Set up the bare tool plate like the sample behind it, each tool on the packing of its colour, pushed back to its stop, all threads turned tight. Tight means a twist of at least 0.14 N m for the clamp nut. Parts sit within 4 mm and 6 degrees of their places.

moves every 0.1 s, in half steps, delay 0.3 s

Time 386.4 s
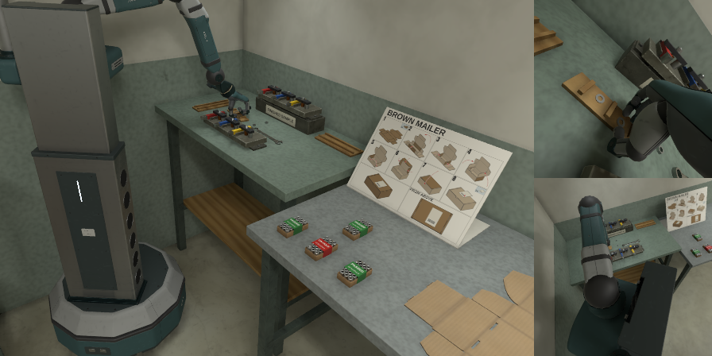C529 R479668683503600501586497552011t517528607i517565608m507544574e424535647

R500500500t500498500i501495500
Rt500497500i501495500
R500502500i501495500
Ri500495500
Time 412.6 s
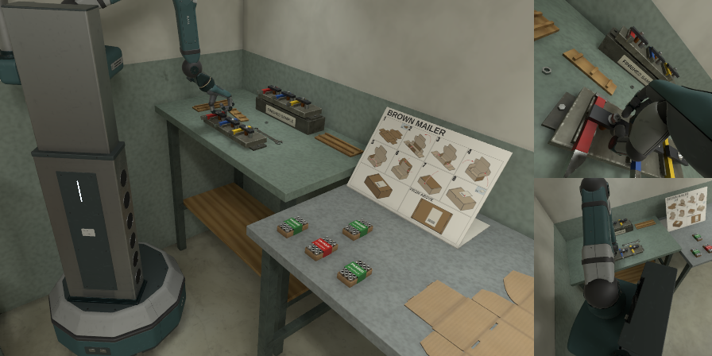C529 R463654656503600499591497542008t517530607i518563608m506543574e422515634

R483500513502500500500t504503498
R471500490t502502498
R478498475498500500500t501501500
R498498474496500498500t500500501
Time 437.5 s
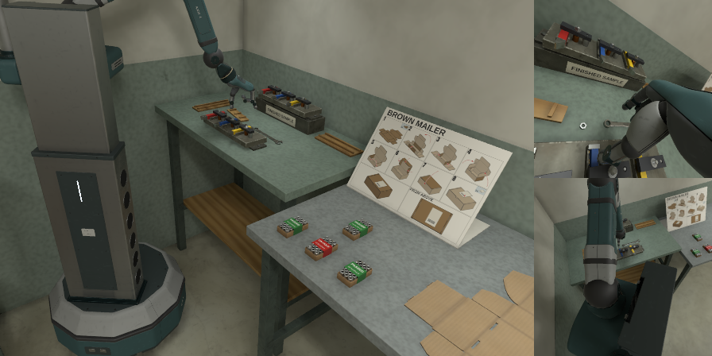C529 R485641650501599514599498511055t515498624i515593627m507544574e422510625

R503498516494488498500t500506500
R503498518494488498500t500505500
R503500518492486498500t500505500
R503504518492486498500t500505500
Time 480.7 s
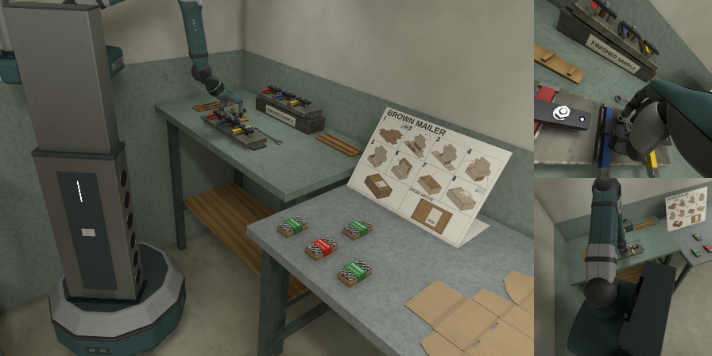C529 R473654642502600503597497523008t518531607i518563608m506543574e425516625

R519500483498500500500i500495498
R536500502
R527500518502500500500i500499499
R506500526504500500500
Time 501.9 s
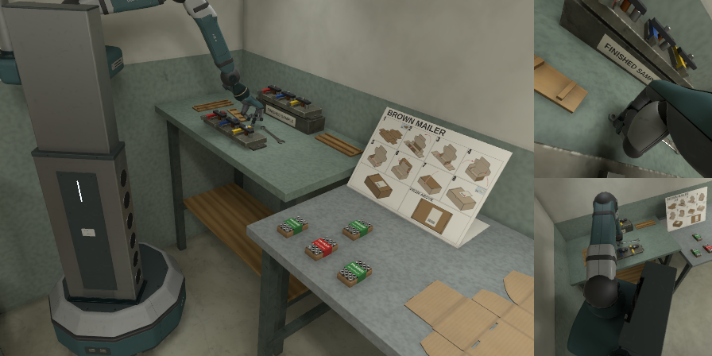C529 R493665658494600496593507536000t521544581i518548625m506544575e430533632

R503448510
R503454512502498498500
R503466510502500498500
R503478508
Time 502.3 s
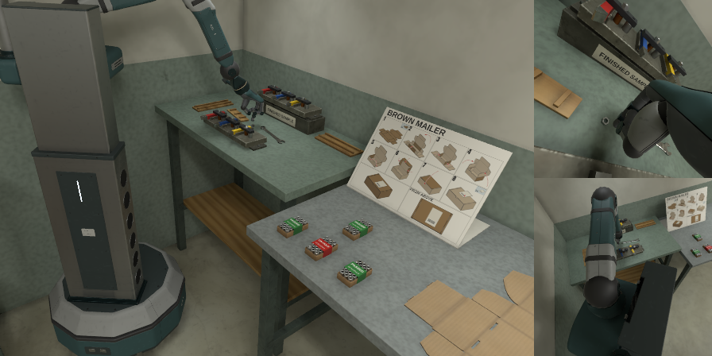C529 R493657658496600496593505537000t521544581i518548625m506544575e428527632

R502488504500498498500
hold
R498500500500500500500
hold
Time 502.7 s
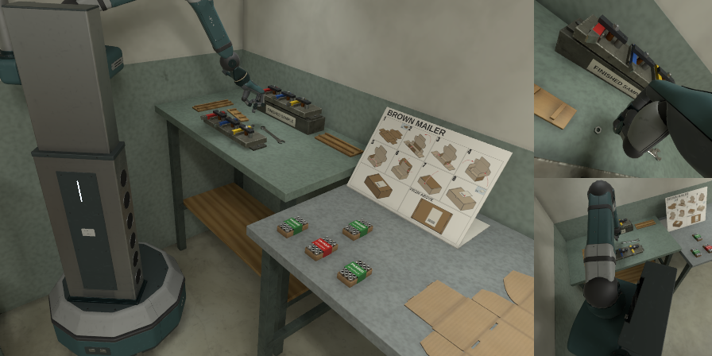C529 R494650661497600497593504537000t521544581i518548625m506544575e426522632

R500500500
Rt499500507i498508502
Rt498493527i497527504
Rt496469542i498544502
Rt495447534i499544499
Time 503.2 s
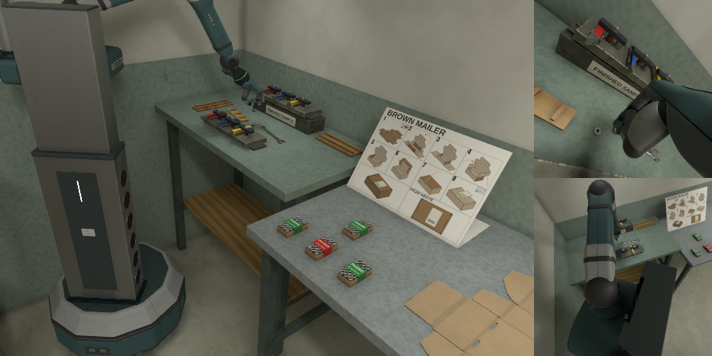C529 R494649661498600497593503537000t521544581i517548625m506544575e426521632

Rt496451517i500536495
Rt498471502
Rt499489498
Rt500496499
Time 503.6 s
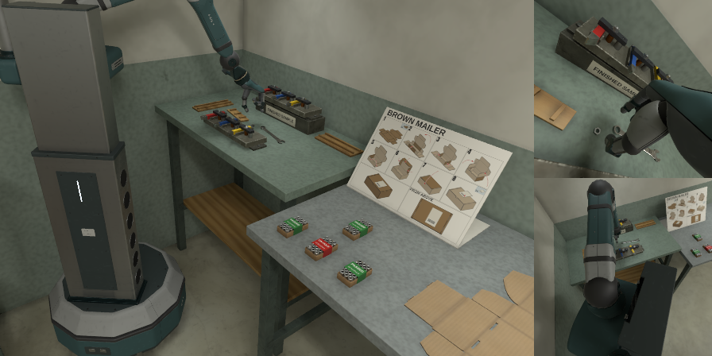C529 R494649661498600497593503537044t516508625i515591628m506544575e426521632

hold
Rt500510501i500493501
R500498500i500488500
R500494500t500513501i500490500
R500490500t500510496i500495498
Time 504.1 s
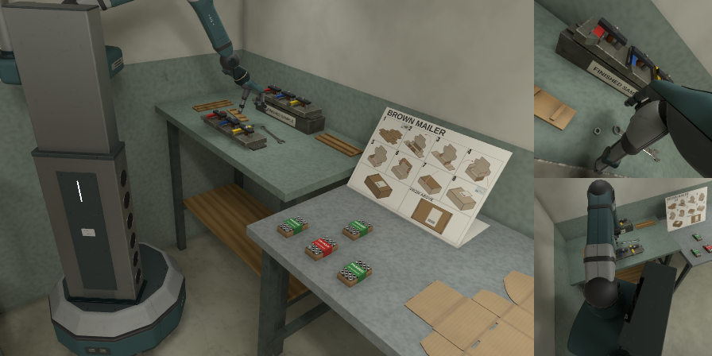C529 R494649661498600497593503537070t515488623i515603625m506544575e426521632

R500490500t500511490i500492488
Rt501512483i501488482
R500504500500500498500t500509486i501490484
R498514502t500511491i501491492
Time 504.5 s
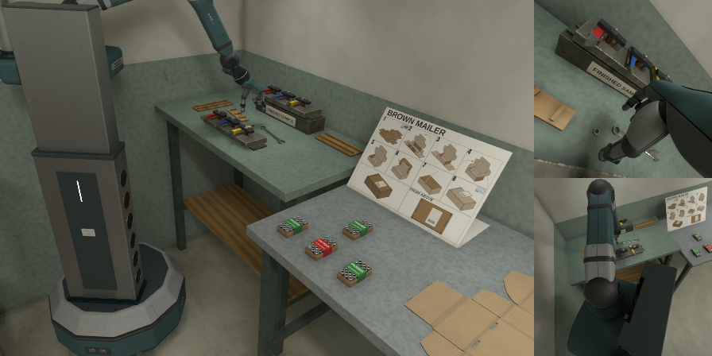C529 R494648661498600497593503537049t515503624i515590625m506544575e425520632

R498524502500500496500t501511496i501490498
R500528500t502510499i501495500
R500530500502500498500t501502499i501495500
R500528500502500498500t500499500i501496500
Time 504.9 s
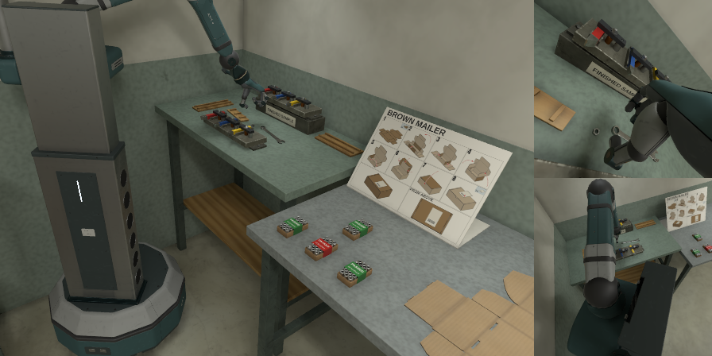C529 R494649661499600497593502538029t516516608i516576608m506544575e426521632

R498528500500500496500t499499500
R498526500t500502500i500498500
R500524502500500498500t500504500
R500520502502500498500t500502499i500498499m500500499
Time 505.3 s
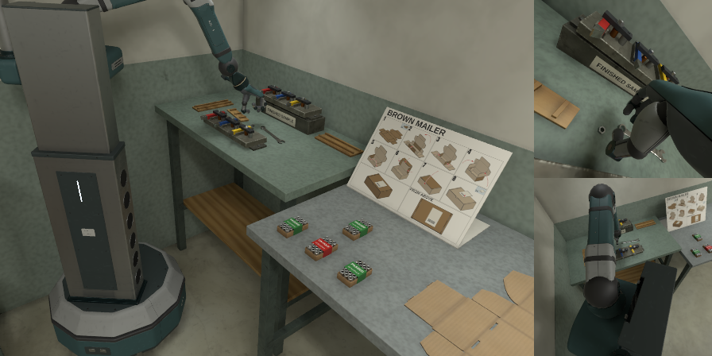C529 R494655661500600498593500537018t517523606i517568608m506544575e427526633

R498518500t500501500i499500500
R500514500500500498500t500501499i500498499
R500512500t501501500i500501500
R500512500500500498500m500500501
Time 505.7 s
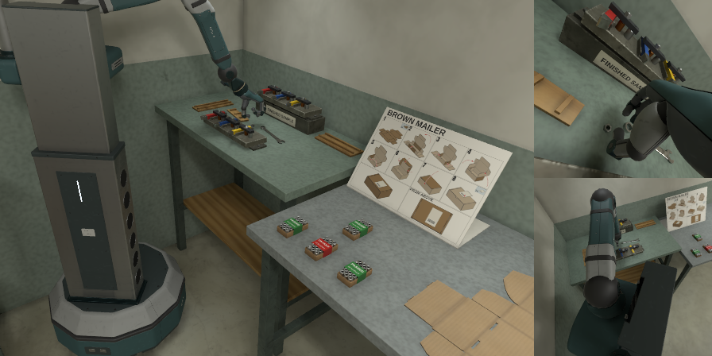C529 R494660661502600498593499538014t517526606i517566608m506544574e429530633

R500510500
R500506500
R500504500
hold
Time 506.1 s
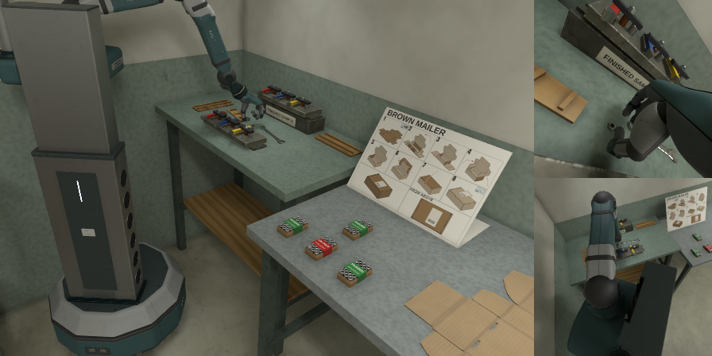C529 R494663661503600499593498538013t518527606i517566607m506544574e429533633

hold
R498502500
R498508500
R498516500
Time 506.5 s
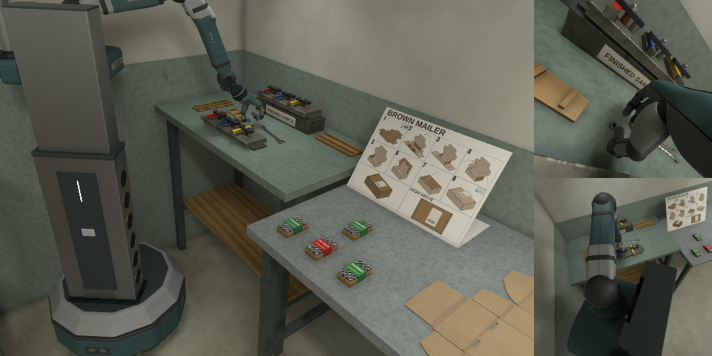C529 R494664661504600499593497538013t518527606i517567607m506544575e430534634

R500522500
R500522500
R500516500
R498512500
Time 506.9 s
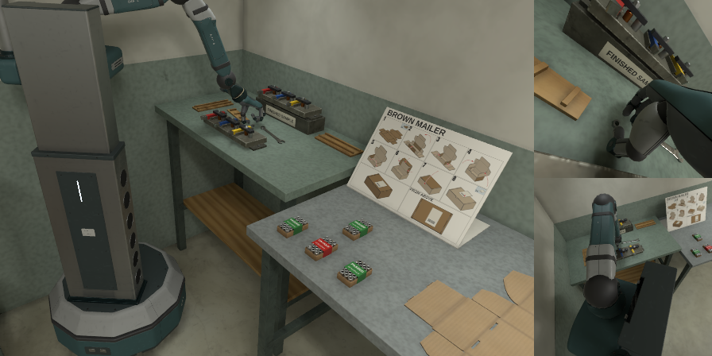C529 R494667661503600499593497538013t518527606i517567607m506544575e430535634

hold
hold
Rt500505500i501496500
hold
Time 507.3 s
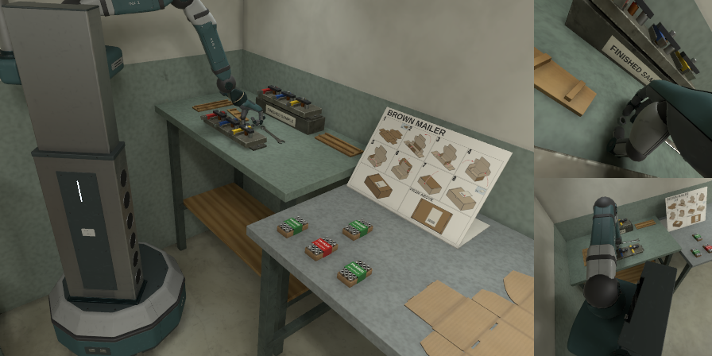C529 R494670661503600499593497538013t518527606i517567607m506544575e431538634

R502502500i500496500
Ri500496500
R500502500i500496501
Rt500501501i500496501
Rt500502501i501496501
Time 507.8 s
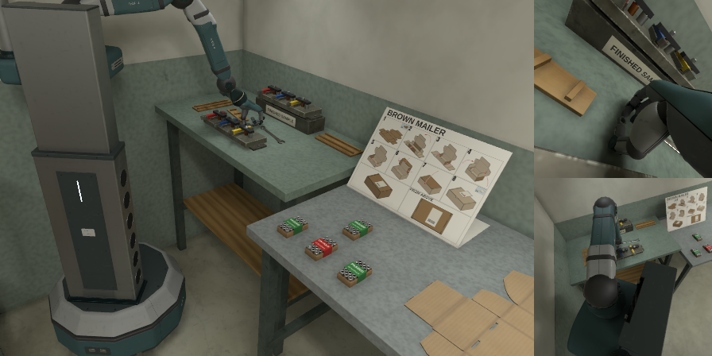C529 R494670661504600499593497538007t518531606i518563607m506544575e431539634

R498504500t500503500i501495500
Rt500500499i500499499m500500499
Rt500502498i500498498m500500497
R500504500t500503498i500497498
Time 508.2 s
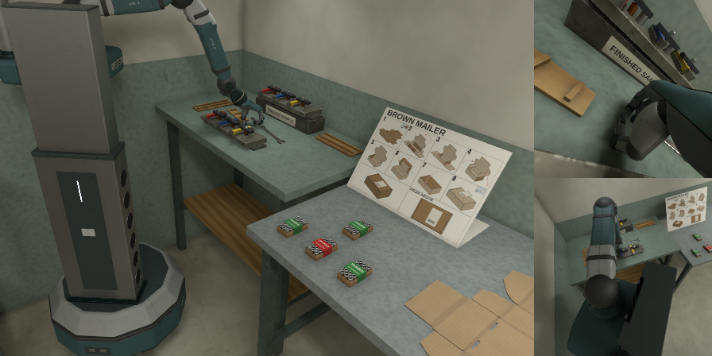C529 R494670661504600499593497538003t518533606i518559608m506544575e431539634

Rt501504499m500500497
Rm500500497
Rm500500497
R500502500
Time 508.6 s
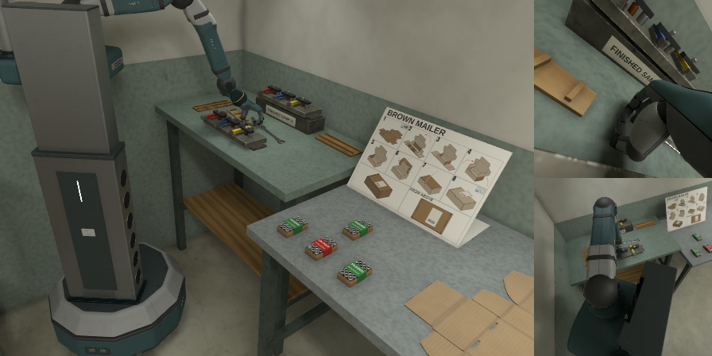C529 R494670661504600499593497538002t517534606i518558607m507544572e431539634

R500500500m500500497
R500496500
R500488500
R500478500t500504498i501495498m500500497
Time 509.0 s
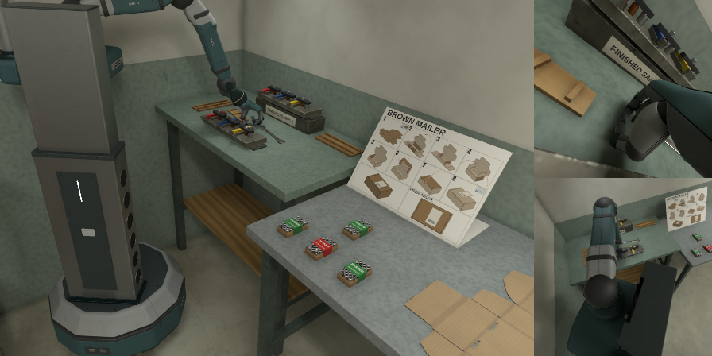C529 R494670661504600499593497538002t518534606i518558607m507544569e431539634

R500470500
R500474498
R500480500m500501498
R498490500
